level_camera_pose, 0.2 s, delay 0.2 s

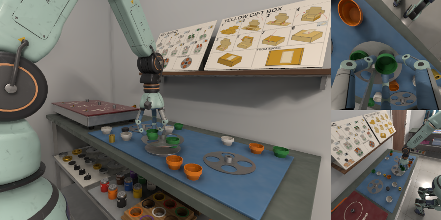R -44 193 658, 4 100 4, -83 1 56, 48, tips 0 -32 146, 28 16 146, -28 16 147. Base. Camera 291, 0 17 99, 100 -2 0
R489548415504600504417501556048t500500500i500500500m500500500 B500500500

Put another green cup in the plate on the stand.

R489554415504600504417501556034t500507498i489494497m510493497
